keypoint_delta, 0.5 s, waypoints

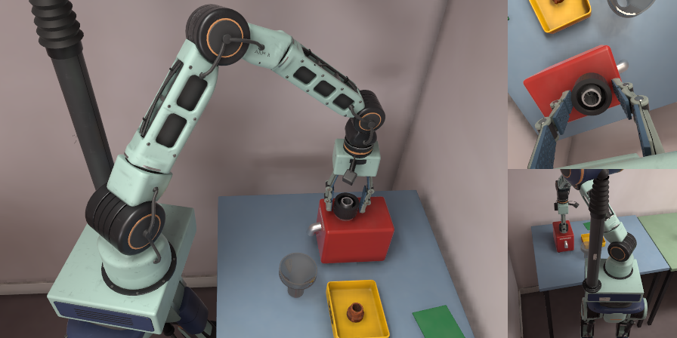R 226 870 774, 0 100 0, -100 0 7, 68. Base. Camera 1049, 0 70 72, 100 0 0

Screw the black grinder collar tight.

R500499500460500580540501420 B500500500
